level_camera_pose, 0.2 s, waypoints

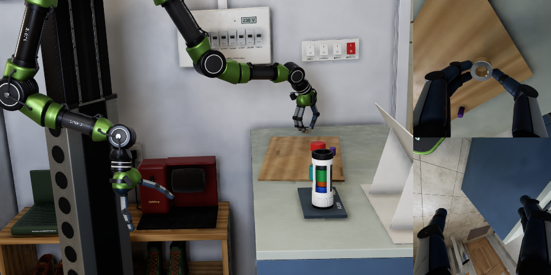R -202 622 1536, 55 83 -4, 78 -50 38, 126, tips 0 -75 146, 12 74 147, -12 74 147. L 373 548 2163, 0 100 0, 84 0 54, 33, tips 0 26 145, 12 -25 147, -12 -24 147. Base. Camera 1500, -1 26 97, 100 5 0
R449656634555583496578450538126t500500500i500500500m500500500 L593637791500600500584500554033t500500500i500500500m500500500 B500500500

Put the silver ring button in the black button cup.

R449656634555583496578450537126 L591625764501600500584500555019t500493498i500507498m500507498
